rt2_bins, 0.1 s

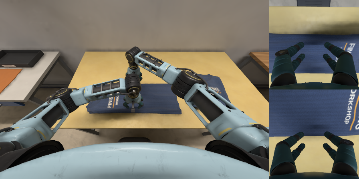R 549 5 102, 0 0 -100, 0 100 0, 52, tips 18 -34 131, 19 34 131, -19 33 131, -19 -34 131. L 351 7 103, 0 0 -100, 1 100 0, 52, tips 18 34 131, 19 -34 131, -19 -34 131, -19 34 131. Base. Head 0 57. Camera 124 0 634, 54 0 -84, 0 -100 0

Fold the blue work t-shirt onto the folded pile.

0 129 128 122 128 128 128 136 128 128 128 128 128 128 128 128 128 128 128 128 128 128 122 128 128 128 137 128 128 128 128 128 128 128 128 128 128 128 128 128 128 128 128 128
